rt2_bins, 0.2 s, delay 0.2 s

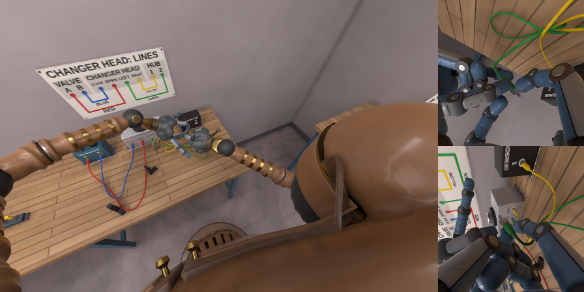R 659 -107 156, 82 43 -39, -57 56 -60, 0, tips 0 28 136, 18 0 182, 0 -24 92, -9 -1 178. L 680 -101 164, 0 -70 -71, 24 69 -68, 25, tips 0 22 163, 145 0 158, 0 -22 163, -143 0 160. Base. Camera 103 -33 809, 52 -25 -81, -44 -90 0

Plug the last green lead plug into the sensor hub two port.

0 128 128 128 128 128 128 255 128 128 128 128 128 128 128 128 128 128 128 128 128 151 136 134 134 151 222 128 128 128 128 128 128 128 128 128 128 128 128 128 128 128
